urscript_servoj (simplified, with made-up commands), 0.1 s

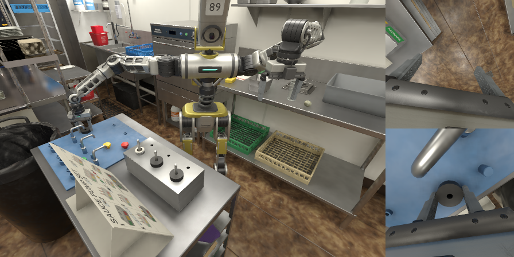R joints 88 110 -121 62 -73 62 -68, 107 -723 25, 0 0 -100, 27 -96 0, 51. L joints 133 37 -114 87 123 -96 44, 452 199 372, 0 0 -100, 0 100 0, 110. Torso joints 469. Base. Camera 1055 -130 646, -83 4 -55, 5 100 0
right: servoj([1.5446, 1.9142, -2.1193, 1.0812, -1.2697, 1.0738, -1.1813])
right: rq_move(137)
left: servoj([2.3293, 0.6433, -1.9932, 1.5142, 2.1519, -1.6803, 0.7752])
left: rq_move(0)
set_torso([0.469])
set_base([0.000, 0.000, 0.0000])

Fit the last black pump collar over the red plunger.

right: servoj([1.5021, 1.9450, -2.0224, 1.1217, -1.3074, 1.1198, -1.1675])
right: rq_move(160)
left: servoj([2.3297, 0.6447, -1.9933, 1.5154, 2.1516, -1.6802, 0.7751])
set_base([0.000, 0.000, -0.0003])
